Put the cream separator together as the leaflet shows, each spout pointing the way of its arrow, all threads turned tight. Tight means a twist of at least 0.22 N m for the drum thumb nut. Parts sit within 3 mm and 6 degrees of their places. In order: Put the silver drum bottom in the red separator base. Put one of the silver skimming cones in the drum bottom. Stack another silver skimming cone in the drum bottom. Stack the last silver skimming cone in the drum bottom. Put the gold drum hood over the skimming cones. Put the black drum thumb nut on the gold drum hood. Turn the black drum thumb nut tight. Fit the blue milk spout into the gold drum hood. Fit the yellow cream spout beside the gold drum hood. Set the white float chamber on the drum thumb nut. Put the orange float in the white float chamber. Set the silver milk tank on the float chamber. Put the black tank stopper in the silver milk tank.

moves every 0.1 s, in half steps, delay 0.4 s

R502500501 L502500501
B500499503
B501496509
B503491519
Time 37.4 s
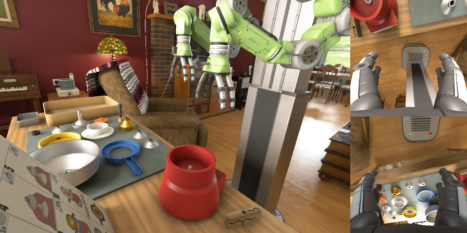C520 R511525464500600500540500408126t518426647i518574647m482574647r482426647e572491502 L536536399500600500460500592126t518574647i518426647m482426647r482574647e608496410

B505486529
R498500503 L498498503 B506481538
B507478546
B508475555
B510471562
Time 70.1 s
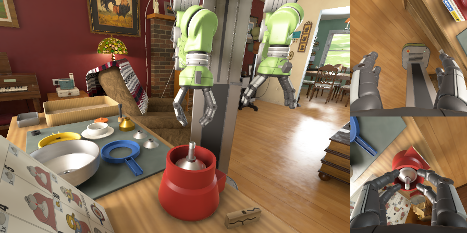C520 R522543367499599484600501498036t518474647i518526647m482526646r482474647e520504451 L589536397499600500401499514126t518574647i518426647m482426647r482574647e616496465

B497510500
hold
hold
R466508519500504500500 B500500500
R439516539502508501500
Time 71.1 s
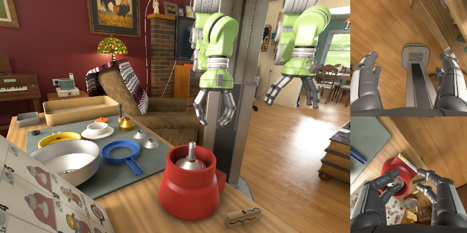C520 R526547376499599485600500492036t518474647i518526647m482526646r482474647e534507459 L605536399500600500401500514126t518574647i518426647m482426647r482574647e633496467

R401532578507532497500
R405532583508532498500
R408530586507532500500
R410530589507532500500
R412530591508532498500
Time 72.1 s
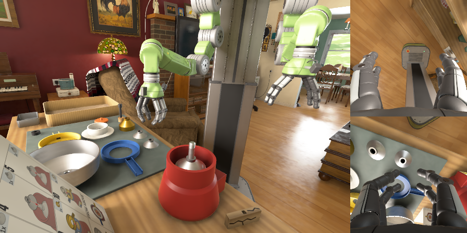C520 R473565422500600498579499438036t518474647i518526647m482526646r482474647e529511475 L605536399500600500401500514126t518574647i518426647m482426647r482574647e633496467

R472546539
R489540517
R497524505
R502512501
hold
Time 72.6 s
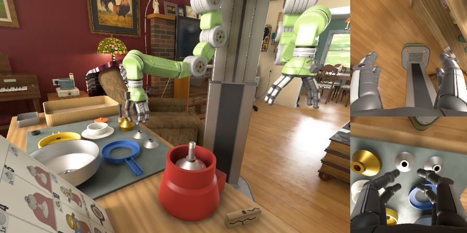C520 R460574439501600499572499430036t518474647i518526647m482526646r482474647e526514477 L605536399500600500401500514126t518574647i518426647m482426647r482574647e633496467

hold
hold
hold
hold
hold
R503498502
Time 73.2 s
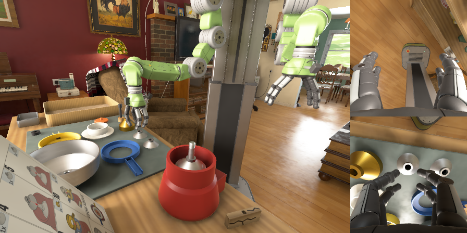C520 R459578439500600500572500430036t518474647i518526647m482526646r482474647e526514477 L605536399500600500401500514126t518574647i518426647m482426647r482574647e633496467

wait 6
R500520500
R499542502t500503500i500497500m500498500r500503500
R499546502t500506500i500495500m500495500r500505500
R501536503i500495500r500505500
R502518501t500506500i500495500m500496500r500505500
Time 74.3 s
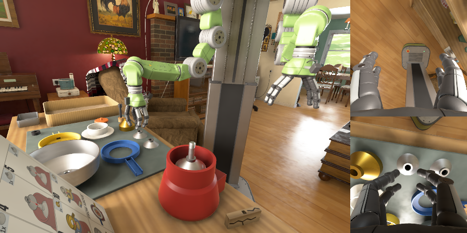C520 R459578439500600500572500430036t518474647i518526647m482526646r482474647e527515477 L605536399500600500401500514126t518574647i518426647m482426647r482574647e633496467

R502504501t500505500i500495500m500496500r500505500
Rt500506500i500495500m500496500r500505500
Rt500500499i500499499m500496500r500505500
Ri500499499m500496500r500505500
Rm500496500r500505500
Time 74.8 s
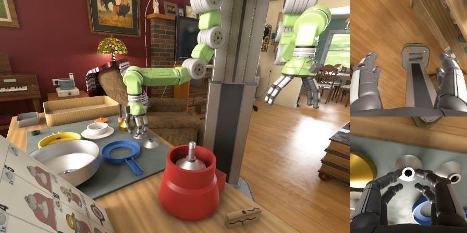C520 R459587439501600500572499430024t518481647i518521647m482521646r482480647e526516476 L605536399500600500401500514126t518574647i518426647m482426647r482574647e633496467

Rm500496500r500505500
Rm500496500r500505500
Rt501500500m500496500r500505500
Rm500495500r500505500
Rm500495500r500505500
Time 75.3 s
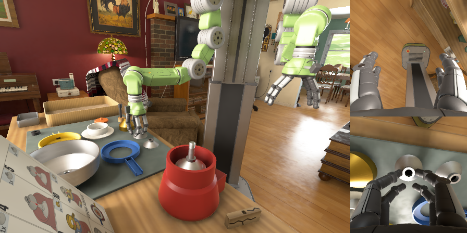C520 R459587439500600500572500430024t518481646i518520647m482515646r482487647e526516476 L605536399500600500401500514126t518574647i518426647m482426647r482574647e633496467

Rm500495500
Rm500495500
Rt499503499i500495498m500496498r500505497
Rt499508497i500487496m500489494r500513493
Rt500513495i500481493m500483490r500519489
